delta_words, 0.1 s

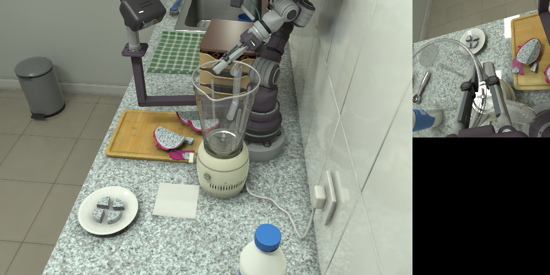R 31 444 740, -76 61 -22, -11 22 97, 7. Camera 773, 0 67 74, 100 0 0

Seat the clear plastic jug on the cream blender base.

R right 0 tipaway 0 open 35
